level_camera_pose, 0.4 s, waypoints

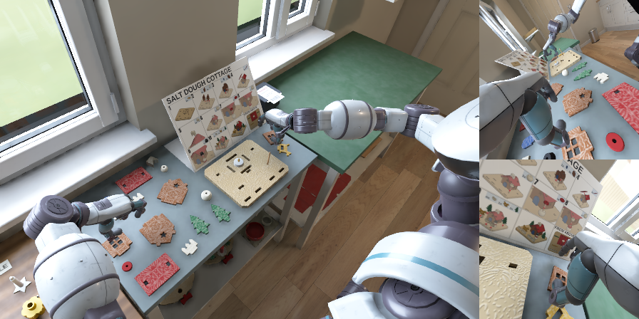R 181 893 929, -9 98 17, -45 -20 87, 43, tips 24 23 135, 30 119 154, 9 54 93. L -284 855 466, 13 98 13, -67 18 -72, 31, tips 24 -23 135, 24 -93 137, 8 -55 93. Base. Camera 926, 5 75 66, 100 -6 0
R545723482491598517455480587043t500500500i500500500m500500500 L429714367513598513433518428031t500500500i500500500m500500500 B500500500

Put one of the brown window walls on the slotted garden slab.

R545723482491598518455480587043i500499500 L416718355513598515437520425031
